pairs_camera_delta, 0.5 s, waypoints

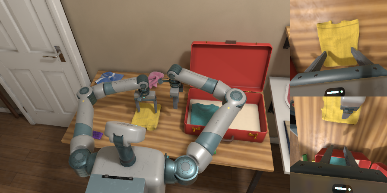R 191 46 1520, 11 69 72, 23 -72 66, 44. L 15 92 1637, 11 69 72, -98 -3 19, 103. Base. Camera 2050, -11 -69 -72

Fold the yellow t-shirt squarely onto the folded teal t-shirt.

R: position x=-7 y=-6 z=+18 rotation rx=-0.1 ry=-0.1 rz=+0.1 grip=+1 | L: position x=-15 y=-17 z=-4 rotation rx=-1.6 ry=-8.7 rz=-8.9 grip=-12
